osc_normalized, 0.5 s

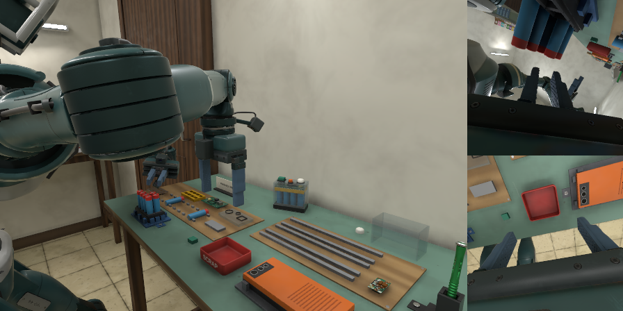R 357 -337 158, 0 0 -100, 0 -100 0, 99. L 354 1 106, -59 -79 -16, 80 -57 -15, 20. Base. Camera 47 -775 347, 61 77 -21, 78 -62 -3

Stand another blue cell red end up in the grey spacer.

[0.000, 0.000, 0.000, 0.000, 0.000, 0.000, -0.80, 0.118, 0.067, -0.041, 0.386, 0.159, 0.396, 0.63, 0.000, 0.000, 0.000]
